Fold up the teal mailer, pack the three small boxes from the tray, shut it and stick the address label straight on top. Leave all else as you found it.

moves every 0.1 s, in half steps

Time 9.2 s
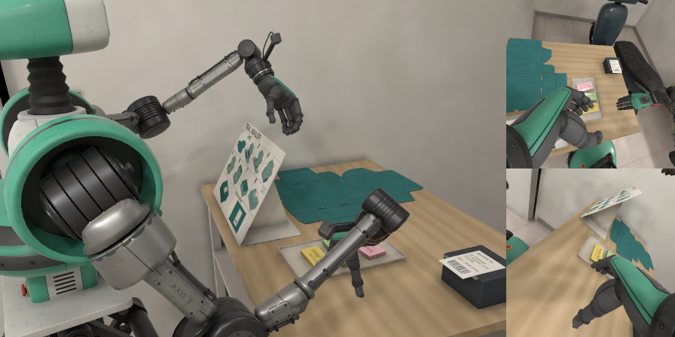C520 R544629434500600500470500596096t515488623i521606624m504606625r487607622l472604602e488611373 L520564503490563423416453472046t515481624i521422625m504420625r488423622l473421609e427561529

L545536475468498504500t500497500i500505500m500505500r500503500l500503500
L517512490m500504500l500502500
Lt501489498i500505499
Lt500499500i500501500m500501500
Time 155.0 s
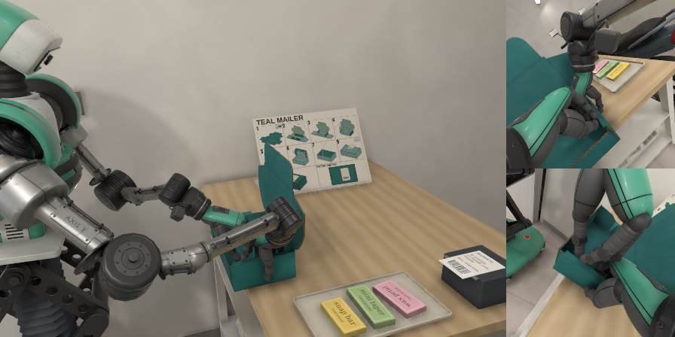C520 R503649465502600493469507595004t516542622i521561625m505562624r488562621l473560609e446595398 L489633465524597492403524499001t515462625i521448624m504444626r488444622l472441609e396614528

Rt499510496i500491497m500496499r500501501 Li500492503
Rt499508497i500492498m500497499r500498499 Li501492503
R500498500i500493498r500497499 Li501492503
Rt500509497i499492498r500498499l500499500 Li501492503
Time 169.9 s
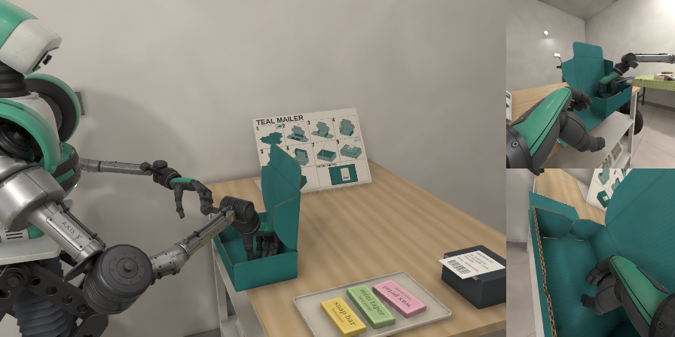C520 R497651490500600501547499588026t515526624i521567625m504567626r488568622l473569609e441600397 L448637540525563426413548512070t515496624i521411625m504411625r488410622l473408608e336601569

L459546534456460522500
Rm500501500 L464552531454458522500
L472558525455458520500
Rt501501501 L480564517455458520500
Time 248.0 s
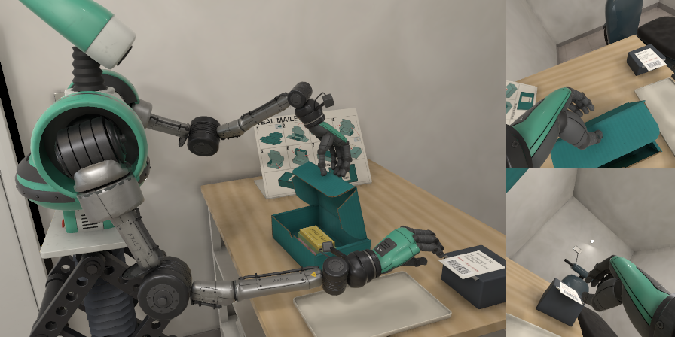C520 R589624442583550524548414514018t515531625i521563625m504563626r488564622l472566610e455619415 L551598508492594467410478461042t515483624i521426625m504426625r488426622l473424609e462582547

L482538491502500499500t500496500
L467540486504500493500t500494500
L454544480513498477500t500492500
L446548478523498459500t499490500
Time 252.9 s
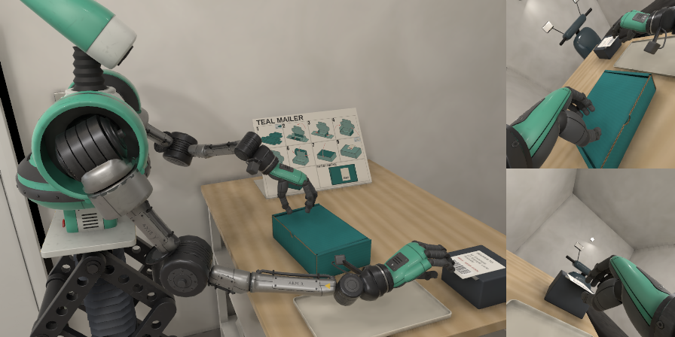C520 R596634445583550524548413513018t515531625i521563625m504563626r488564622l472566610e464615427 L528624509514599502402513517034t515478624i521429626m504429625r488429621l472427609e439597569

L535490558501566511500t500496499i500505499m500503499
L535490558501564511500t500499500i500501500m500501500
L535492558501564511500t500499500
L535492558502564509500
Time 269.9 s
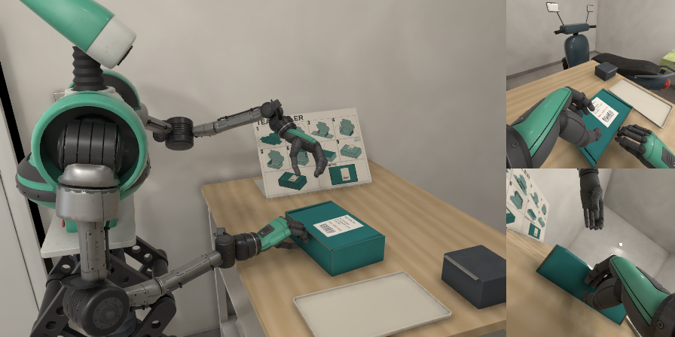C520 R524644498568564536557423530014t515532625i521562626m504561625r488562621l472564609e423622409 L536604523494581442401501512036t515479624i521428625m504428625r488427621l472425609e437587580

R546500515500504500500e550504513 L511468591469452520500
R549500517e552502515 L511468591469452520500
R549500517500502500500e556500514 L509468590469452520500
R549500517499502502500e551500517 L507468590469452520500
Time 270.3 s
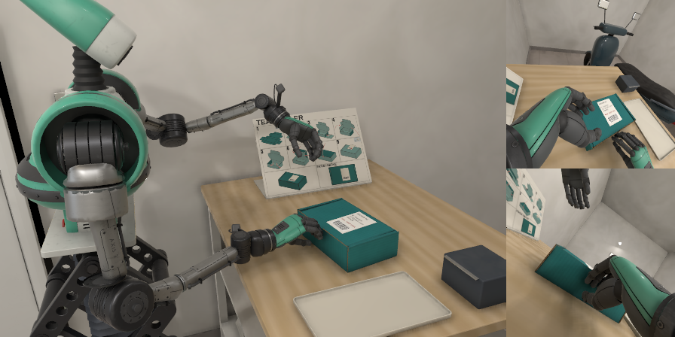C520 R535644502568564535557423529014t515532625i521562626m504561625r488562621l472564609e434623412 L538595543509564423405483475036t515479624i521428625m504428625r488427621l472425609e430585585

R551500517499504502500e547498526 L505468589469452520500
R553500520500504500500e551496525 L505468589469452520500
R555498520e558490521 L508466588467452520500
R555498518500502500500e564488517 L508468586469452520500
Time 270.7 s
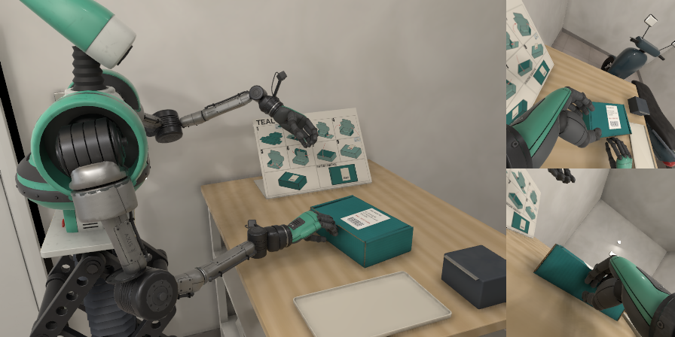C520 R546644506569564533558423528014t515532625i521562626m504561625r488562621l472564609e445622417 L540588561530547417422462450036t515479624i521428625m504428625r488427621l472425609e425583589

R555498518500504500500e563484519 L508468588471452521500
R555500518e563482520 L508474592483452516500
R555500520500504500500e560478524 L508478600495452511500
R553500520m499500500 L508482602502454509500
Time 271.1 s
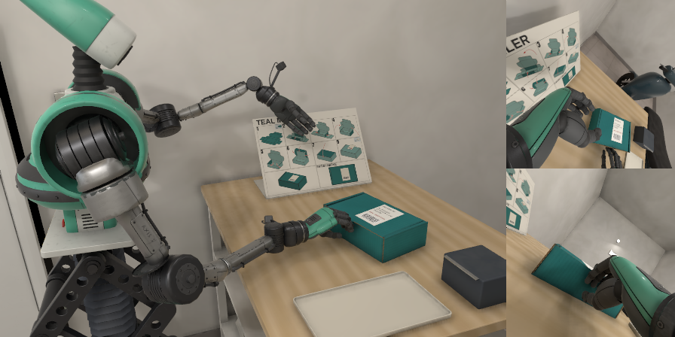C520 R558644510570564531558423526014t515532625i521562626m504562625r488562621l472564609e458618421 L543582581553543427447450432036t515479624i521428625m504428625r488427621l472425609e423578593

R553500520499502502500 L509482603504454509500
R551500517499502502500 L512482601505452510500
R549500517500504500500 L512482601505452512500
R547500516 L513482600503452511500
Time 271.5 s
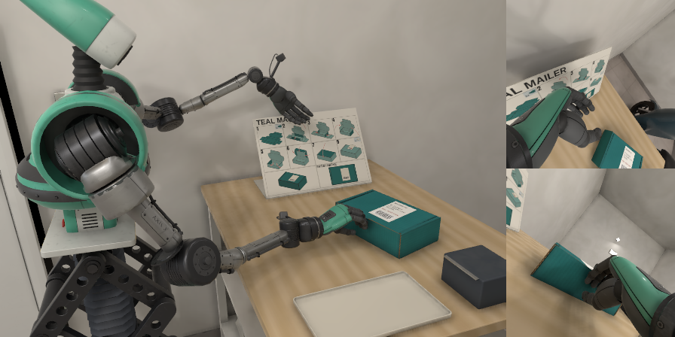C520 R568644514571564530559423525014t515532625i521561625m503561625r488562621l472564609e465614429 L545578604571549449476448418036t515479624i521428625m504428625r488427621l472425609e426573594

R547498518500502500500m501500500 L513482598504452509500
R543498517500502500500 L514484600505452510500e540466491
R542500514500504500500 L514490600505454510500
R538500513 L514502600504460509500
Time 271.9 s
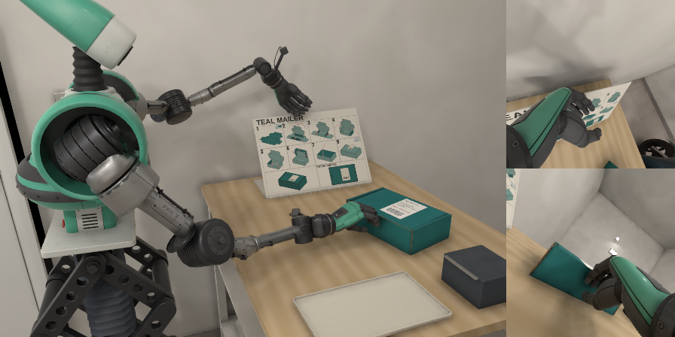C520 R577645517571564529559423524014t515532625i521561625m504561625r488562621l472564609e472608437 L548576626580554475508450414036t515479624i521428625m504428625r488427621l472425609e434567592

R534500512 L514520596504468507500
R530500511499502502500 L513544591503482505500
R526500510 L510560578
R517500507 L504560549501498502500
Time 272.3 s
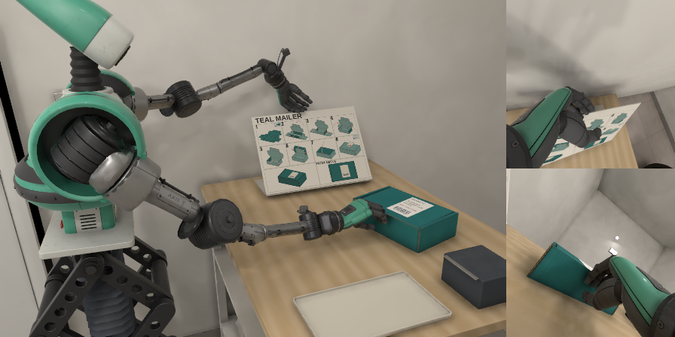C520 R582643518571564528560423523014t515532625i521560625m504561625r488562621l472564609e478601445 L549579643582556485518451415036t515479624i521428625m504428625r489436619l478436608e444560586

L509556526l496492501
Lr498488504l494489501
R507506510500500500500 Lr498486504l493487501
R507506510 Lr497484505l491484501
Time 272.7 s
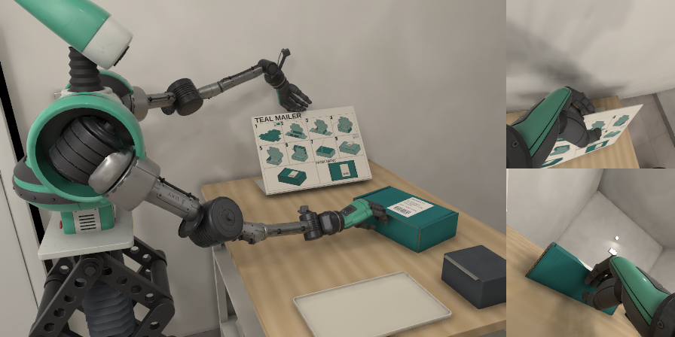C520 R583644518572564528560423523014t515532625i521561625m504561625r488562621l472564609e478600445 L549579644581557486520452415036t515479624i521428625m504428625r489439618l479438608e446558585

R508506509 Lr497482505l490482501
L512550510499502498500r496480505l490481501
L512552510r496479505l490480501
Lr495477505l490480500
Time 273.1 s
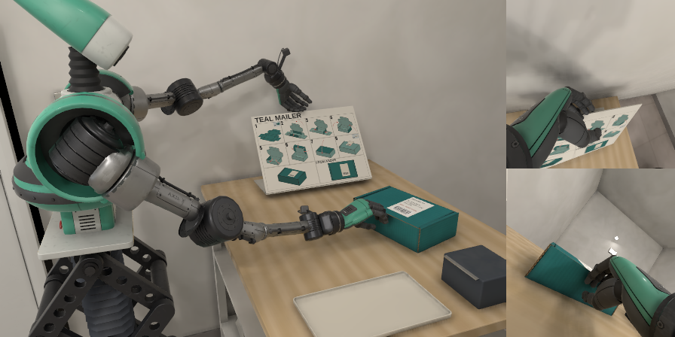C520 R583643518572564529559423523014t515532625i521561625m504561625r488562621l472564609e478600446 L549579644581557487520452415036t515479624i521428625m504428625r489436619l478434608e446558585

Ri500502500 Lr495477504l489480500
Ri500501500 Lr494476504l489479499
L512550510r494475503l488478498
L511534512r494476503l488477498
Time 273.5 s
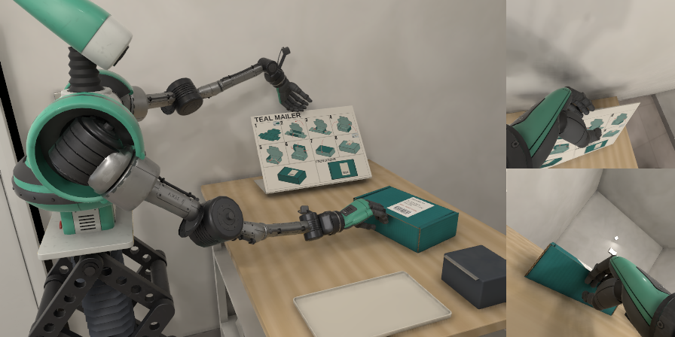C520 R583643518572564528559423523014t515532625i521561625m504561625r488562621l472564609e478600446 L549577644581557487520453414036t515479624i521428625m504428625r488427621l476426608e446558585

L511522512r494477502l488479498
L510510509r494483501l489483498
L509508505r494489501l490486497
L508508502r494491500l495492498
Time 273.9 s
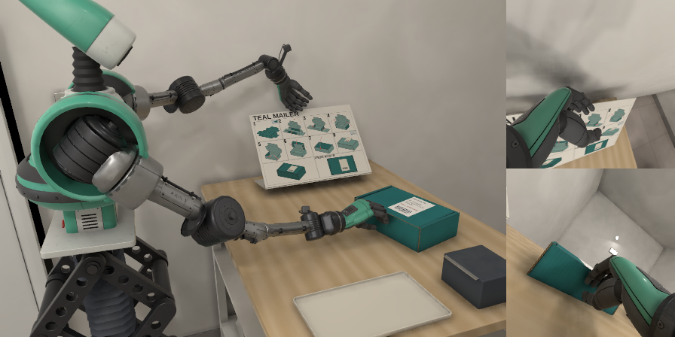C520 R584644519571564528560423523014t515532625i521561625m504561625r488562621l472564609e478600446 L550575646581557487520452414036t515479624i521428625m504428625r485410624l465408607e446556585

Lr496495500l497497499
L505514497r497500500l498500500
Lr498503500l499503500
Lr499505500l500505501
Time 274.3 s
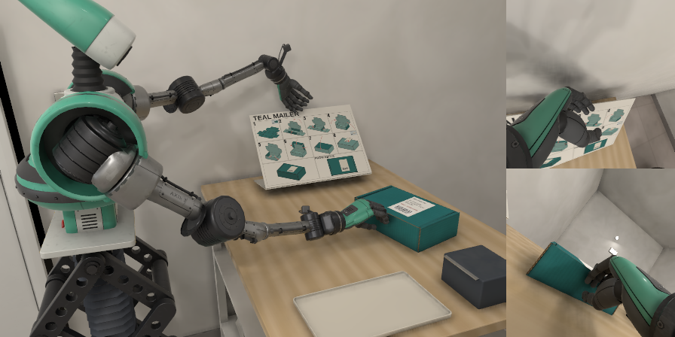C520 R584644519571564528560423523014t515532625i521561625m504561625r488562621l472564609e478600446 L550575646581557487520452415036t515479624i521428625m504428625r484413624l464411607e446556585

Lr500506500l501505501
Lr500506500l501505501
Lr501508499l502505501
Lr501508499l502505501
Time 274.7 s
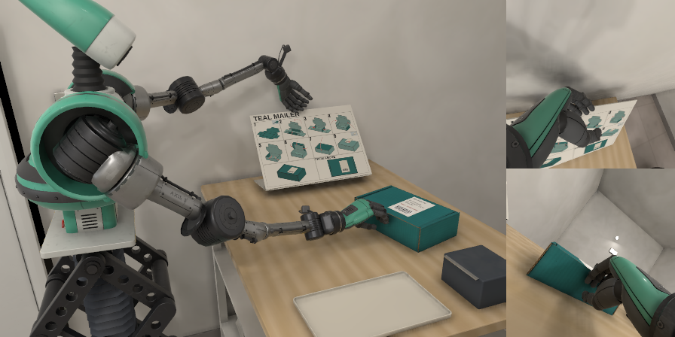C520 R584644519571564528560423523014t515532625i521561625m504561625r488562621l472564609e478600446 L550576646581557486520451415036t515479624i521428625m504428625r486423623l466419609e446556585

Lr501508498l503506500
Lr501507498l503506500
Lr501504498l503506500
Ll502504500
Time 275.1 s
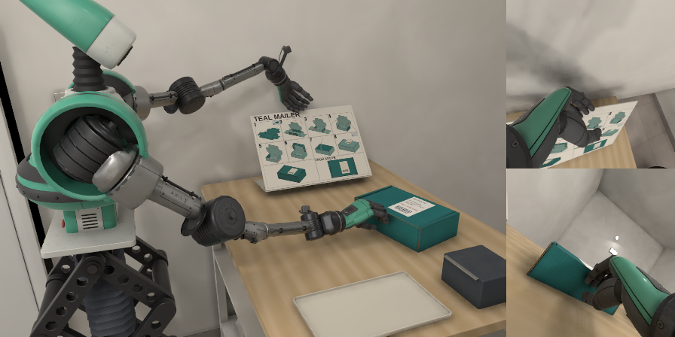C520 R584644519571564528560423523014t515532625i521561625m504561625r488562621l472564609e478600446 L550577646581556486519451415036t515479624i521428625m504428625r487431620l470428609e446557585

Lr501498500l502502500
Lr501497501
Lr500497501l501498500
Rt500499500m500501500l500501500 Ll501497500
R494500498t500494500i499508501m500507500r500506500l500506500 L502502494l501496500
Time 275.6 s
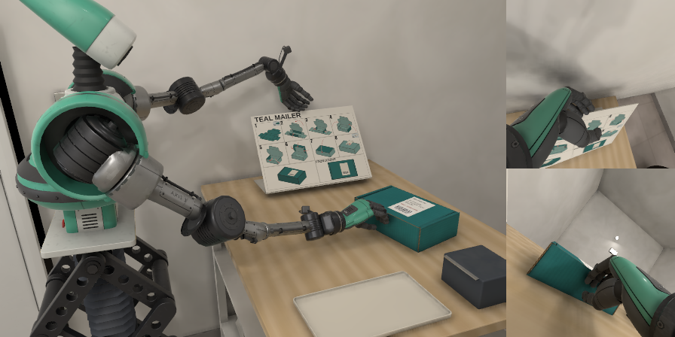C520 R584644519571564528560423523014t515532625i521561625m504561625r488562621l472564609e478600446 L550577645581556486519451415036t515479624i521428625m504428625r488428621l472430609e446557585

R487498494501502498500t500488500i499515501m500514500r500510500l500512500 L505504483l502496500
R482496489501504498500t500484500i500519500m500514500r500515500l499515500 L507504475l502495500
R483496487501504498500t500483500i500521499m500515500r500517500l500516500 L507506475l501495500
R483496487501504498500r500512500 L507506475r500499501l501495500
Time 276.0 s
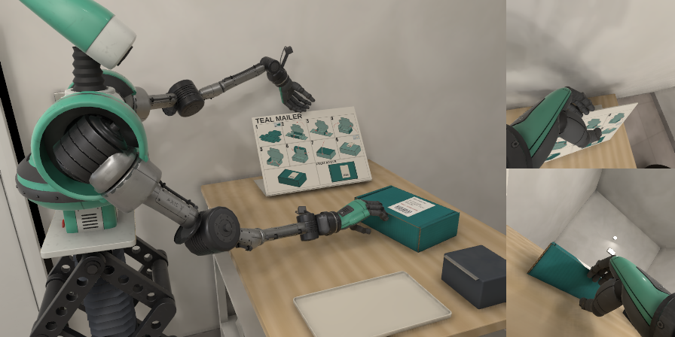C520 R581644518572563527560423522043t515519625i521578626m504575625r488575622l472578610e475605442 L551577642581556486519451415036t515479624i521428625m504428625r487428621l474427609e445559585

R482496489501504496500i500504500 L507506475t500501500i500499500m500499500r500498500l500494500
R484492489501504496500i500497500 L505494483t500505500i500495500m500495500r500495500l500490500
R484492491e489512480 L502478494l500490499
R484490491501502498500 L499466502l500492499
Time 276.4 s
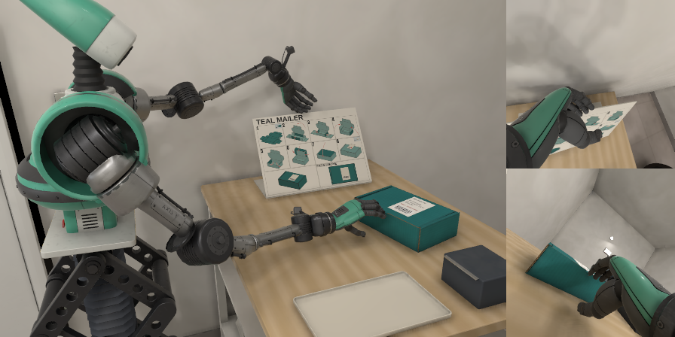C520 R577642515574562526558421520059t515510625i521584625m504583625r488584621l472586610e472609438 L552576637581556486519451415044t515482624i521424625m504424625r487423622l475418609e445560585

R484488489501504496500 L496464505l499498500
R484488489501504496500 L493482510500498500500l498503501
R486486490 L489502518l499504500
R486486492499504496500 L487520523l499503500
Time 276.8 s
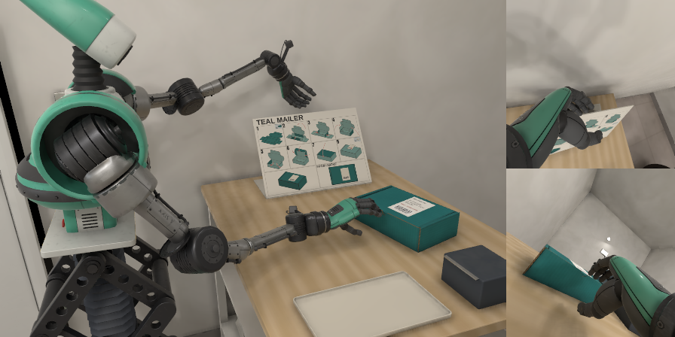C520 R574640513576560524557420518059t515510625i521583625m504583625r488584621l472586610e469611434 L551572640581556486520451415046t515484624i521423625m504423625r487422622l473419609e445558585

R488484492 L486526525501498498500
R488486492501504496500 L486526525
R488484490 L487524523
R489490495501502498500 L491516516
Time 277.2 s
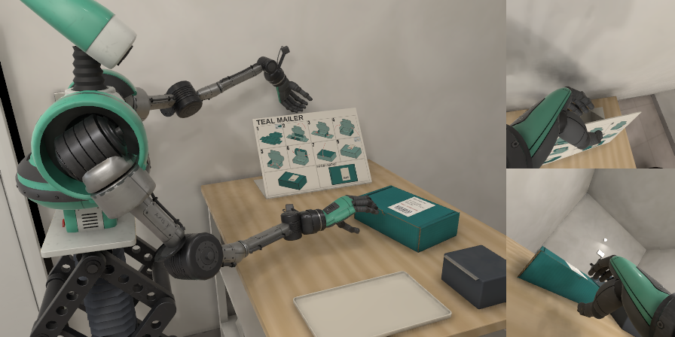C520 R572637511578558522556419516059t515510625i521583625m504583625r488584621l472586610e466613432 L548577645582556487520451415046t515484624i521423625m504423625r487422622l472420609e443560587

R497494497
L498502501
hold
hold
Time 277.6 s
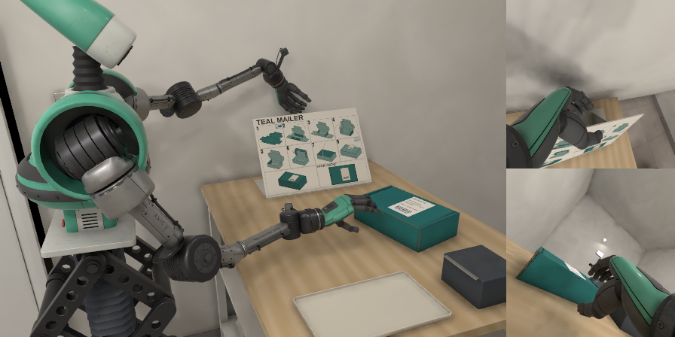C520 R571636511579558522555418516059t515510625i521583625m504583625r488584621l472586610e465613432 L548578646582556487520451415046t515484624i521423625m504423625r487422622l472420609e443561587

hold
R498498501 L501498498
R496498501
L501498498
L500498500
hold
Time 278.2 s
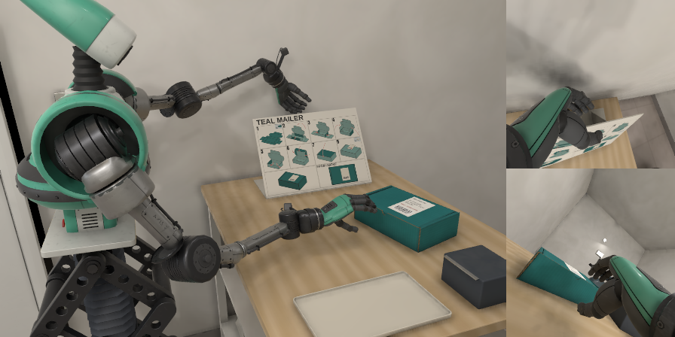C520 R571636511579558522555418516059t515510625i521583625m504583625r488584621l472586610e465614432 L548578646582556487520451415046t515484624i521423625m504423625r487422622l472420609e443560587

hold
R500498500
R499494502502498499500
R500488506505492497500
R499478512507484496500e504500487
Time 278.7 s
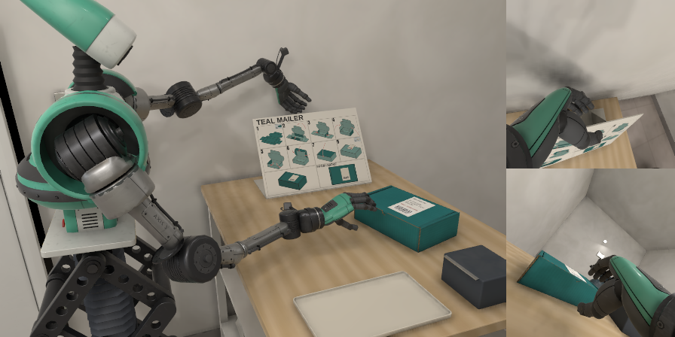C520 R571635512578557525554418516059t515510625i521583625m504583625r488584621l472586610e466614431 L548578646582556487520451415046t515484624i521423625m504423625r487422622l472420609e443560587

R497470516509474496500e503500482
R491466518511468497500e503500476
R484464518511462499500e505498470
R476468518508456502500e506498466
